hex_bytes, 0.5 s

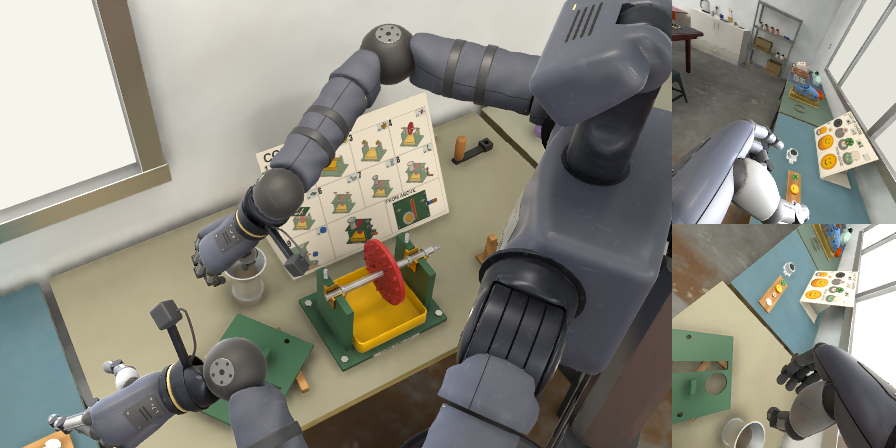R -163 970 730, 0 93 37, -90 16 -41, 29, tips 15 25 124, 21 69 125, 4 69 125, -12 70 121, -27 72 109. L -312 851 444, -69 53 49, 58 0 81, 51, tips 15 -2 125, 15 -93 125, 6 -44 74, -10 -40 66, -22 -39 60. Base. Camera 2071, 1 76 65, 100 -1 0

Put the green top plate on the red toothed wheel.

9098739C16E6A4CBD4B1D80080080080080080080080080080080080080080080080080080080080080076A800800800800800800800800800800800800800800800800800800
